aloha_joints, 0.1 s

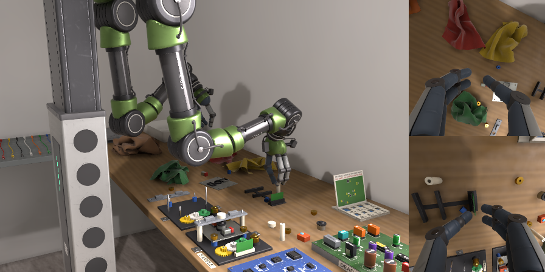R joints -2 3 102 33 -102 100, 483 -169 884, 0 -14 -99, 0 -99 14, 16, tips 0 -17 146, 12 16 147, -12 16 147. L joints 22 -2 126 45 -106 99, 467 289 1005, 27 5 -96, 29 -96 3, 20, tips 0 20 146, 12 -18 147, -12 -18 147. Torso joints 690. Base. Camera -327 -1188 1330, 46 86 -22, 88 -47 -2
[0.389, -0.036, 2.206, 0.792, -1.857, 1.733, 0.16, 0.000, 0.020, 0.146, 0.012, -0.018, 0.147, -0.012, -0.018, 0.147, -0.033, 0.060, 1.784, 0.571, -1.780, 1.741, 0.12, 0.000, -0.017, 0.146, 0.012, 0.016, 0.147, -0.012, 0.016, 0.147, 0.690, 0.000, 0.000, 0.000]

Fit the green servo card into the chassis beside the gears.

[0.390, -0.036, 2.206, 0.793, -1.858, 1.733, 0.16, 0.000, 0.019, 0.146, 0.012, -0.018, 0.147, -0.012, -0.018, 0.147, -0.033, 0.056, 1.777, 0.570, -1.770, 1.734, 0.13, 0.000, -0.017, 0.145, 0.012, 0.016, 0.147, -0.012, 0.016, 0.147, 0.690, 0.000, 0.000, 0.000]
